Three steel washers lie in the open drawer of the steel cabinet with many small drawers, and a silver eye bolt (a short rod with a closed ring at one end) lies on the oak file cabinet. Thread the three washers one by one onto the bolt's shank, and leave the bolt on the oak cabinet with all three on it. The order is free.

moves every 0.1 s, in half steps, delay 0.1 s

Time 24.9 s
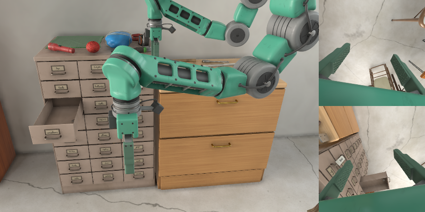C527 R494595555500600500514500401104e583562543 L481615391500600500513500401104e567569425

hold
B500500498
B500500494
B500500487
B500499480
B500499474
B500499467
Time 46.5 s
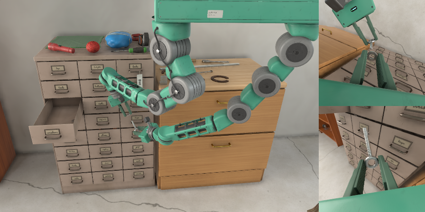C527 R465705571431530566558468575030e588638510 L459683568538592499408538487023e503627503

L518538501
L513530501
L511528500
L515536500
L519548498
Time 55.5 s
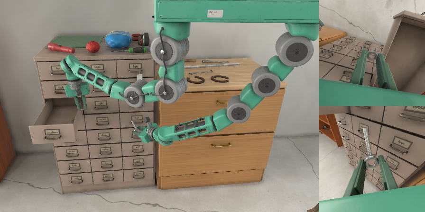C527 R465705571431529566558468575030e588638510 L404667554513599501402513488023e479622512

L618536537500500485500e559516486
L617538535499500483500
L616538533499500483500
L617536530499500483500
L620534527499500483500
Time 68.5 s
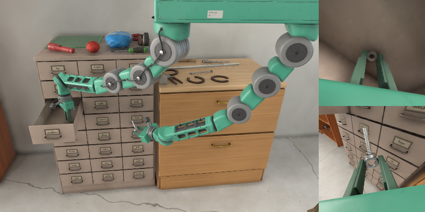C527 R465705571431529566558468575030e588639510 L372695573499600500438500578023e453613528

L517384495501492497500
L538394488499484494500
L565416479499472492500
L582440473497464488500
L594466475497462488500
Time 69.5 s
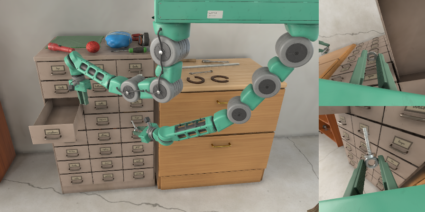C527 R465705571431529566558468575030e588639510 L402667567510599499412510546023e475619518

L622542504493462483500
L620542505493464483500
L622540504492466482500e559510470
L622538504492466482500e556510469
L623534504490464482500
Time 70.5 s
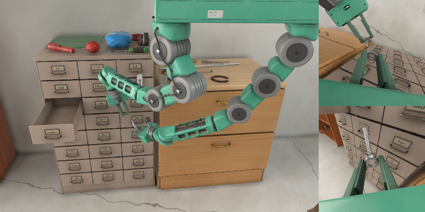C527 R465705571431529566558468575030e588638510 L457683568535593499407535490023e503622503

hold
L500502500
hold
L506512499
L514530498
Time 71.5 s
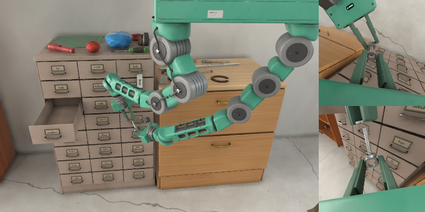C527 R465705571431529566558468575030e588638510 L463691568537593499408537487023e505624501

L515538500
L517544499
L519546498
L515536500
L509520501
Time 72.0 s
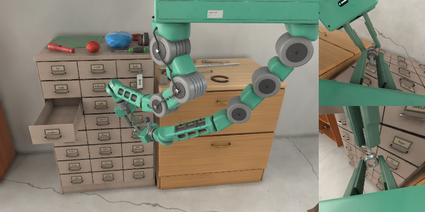C527 R465705571431529566558468575030e588638510 L466700568538593499408537487023e507627500

hold
hold
hold
L500500500500500500510
hold
hold
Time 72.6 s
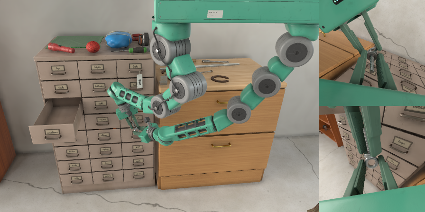C527 R465705571431529566558468575030e588638510 L467702568537593499408537487023e507628499

hold
hold
hold
L494484501
L481458502
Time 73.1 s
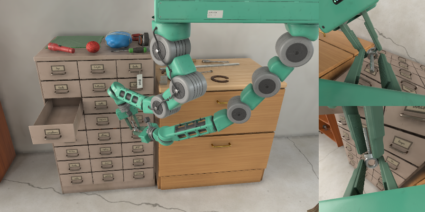C527 R465705571431529566558468575030e588638510 L467702568537593499408537487033e507628499

L468428501
L457412501
R510488509500502496500 L447406499499500498540
R532468523503506486500 L436410497499500498540
R553444538501508478500 L435422495500500500540
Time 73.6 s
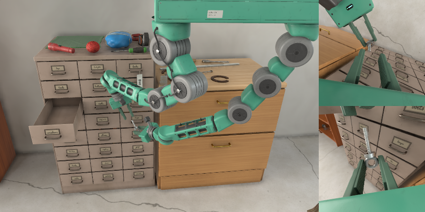C527 R466704572432530567558467574030e589639510 L458684568538593499408537487033e504623502

R567430545502508473500 L444440496500500500540
R574422545498506470500 L462462497500502500540
R577420543496502469500 L480480500500500500540
R576418541494498470500 L494494501498500501540
R577420543492496471500 L500500500498500501540
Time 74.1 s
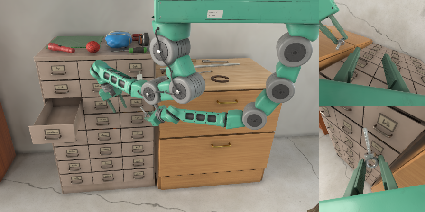C527 R483686582443546569552455573030e606645508 L448673567538593500408538488058e497616507

R580420544489496470500 L500500500500500500540
R578420545487494471500 L500500500500500500533
R580422544486492473500
R581424546485490474500
R582428550485490474500
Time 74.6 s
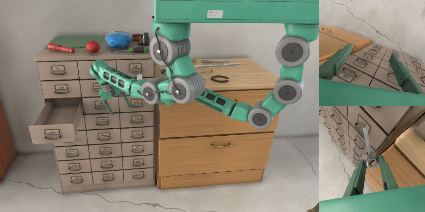C527 R502667592452564560537453580030e614644508 L448673567538593499408537487099e497616507

R583428551483488477500
R583434556482488477500
R585438561482488477500
R586444568481488480500
R583450573480488483500
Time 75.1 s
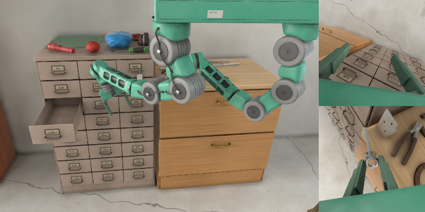C527 R522650604459579545520459589030e611639515 L448673567538593499408537487104e497616507

R581458578478486485500
R581464583479484487500
R580472585480484489500
R579480588481482491500
R578488591481482491500
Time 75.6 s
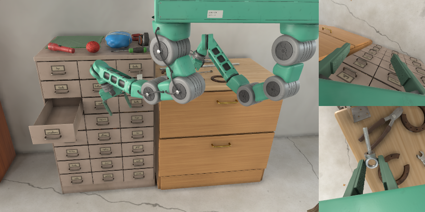C527 R542641624464590525504474597030e607630533 L448673567538593499408537487104e497616507

R576494591483482490500
R577502593485482489500
R579508592486480487500
R582516589488480483500
R585522586489480481500
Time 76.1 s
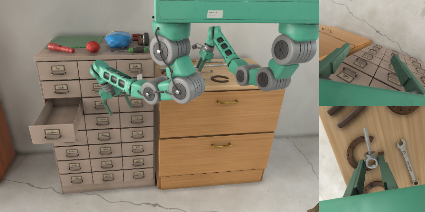C527 R560641646469595506486489598030e608614555 L448673567538593499408537487104e497616507

R582528574491480480500
R572528561492482482500
R550522542496488486500
R524512520
R506504504501498497500
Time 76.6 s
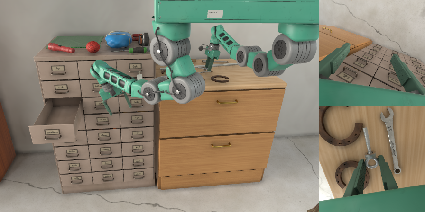C527 R577647661482598496472499596030e610595571 L448673567538593499408537487104e497616507

hold
hold
hold
hold
R498500501
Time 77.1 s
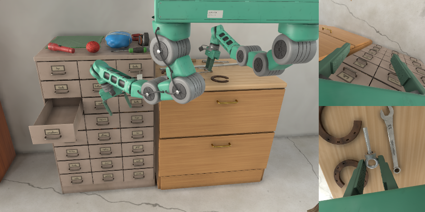C527 R577647661483598496472499596030e610595571 L448673567538593499408537487104e497616507

R499500503
R499500503
hold
hold
R501520497
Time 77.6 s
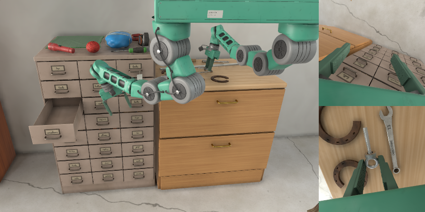C527 R577647661483598497472499596030e610594572 L448673567538593499408537487104e497616507

R501536497
R501542497
R502532499
R501522502
R501518502500500500510
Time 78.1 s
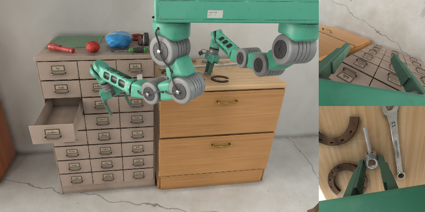C527 R577654661483598496472499596030e610597571 L448673567538593499408537487104e497616507

R500510500500500500508
R500504500
hold
hold
hold
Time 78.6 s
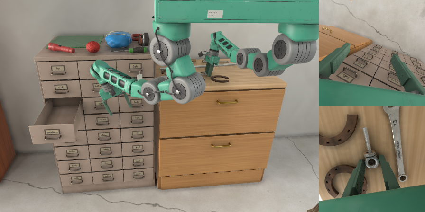C527 R577656661483598496472499596038e610598571 L448673567538593499408537487104e497616507

hold
hold
hold
hold
R500482500
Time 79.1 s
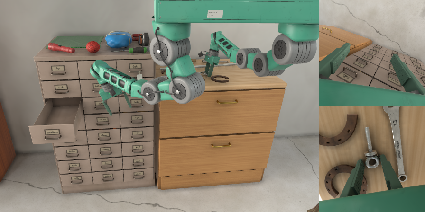C527 R577656661483598496472499596038e610598571 L448673567538593499408537487104e497616507

R500462500
R501442502
R501436502498500501540
R500424500498500501540
R500416500500500500540
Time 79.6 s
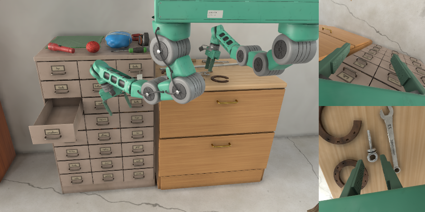C527 R577645661483598496472499596038e610595572 L448673567538593499408537487104e497616507

R500424500500500500540
R500442500500500500540
R500468500500500500540
R500488500500500500540
R499500498498500501540
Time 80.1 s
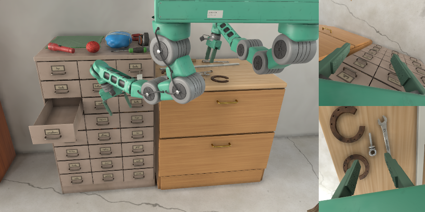C527 R577631661483598497472498596063e610587573 L448673567538593499408537487104e497616507

R500500500500500500536
hold
R500500500
hold
hold
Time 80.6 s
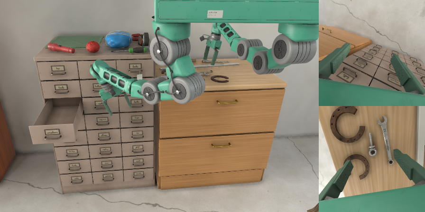C527 R577631661483598497472498596104e610587573 L448673567538593499408537487104e497616507

hold
hold
hold
hold
hold
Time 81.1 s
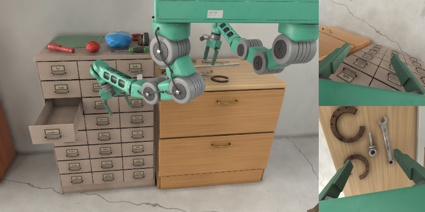C527 R577631661483598497472498596104e610587573 L448673567538593499408537487104e497616507

hold
hold
hold
hold
hold
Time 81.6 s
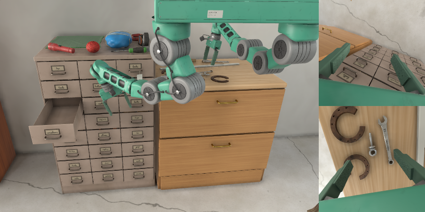C527 R577631661483598497472498596104e610587573 L448673567538593499408537487104e497616507

done
